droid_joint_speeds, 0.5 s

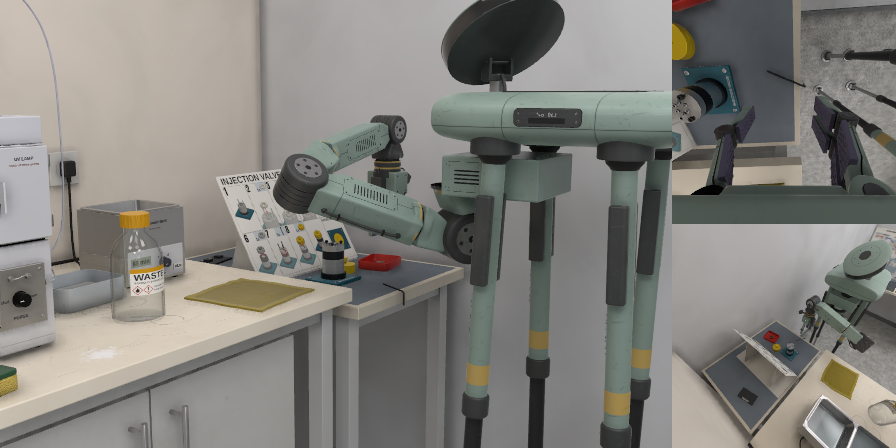R joints -49 106 55 135 53 102 1, 470 -110 144, 0 0 -100, -99 10 0, 74. Torso joints 609. Base. Camera -475 1524 477, 55 -82 -16, -83 -56 0

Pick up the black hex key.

[0.00, 0.00, -0.01, 0.00, 0.00, 0.00, 0.00, 0.39, 0.000, -0.077, 0.004, 0.000]
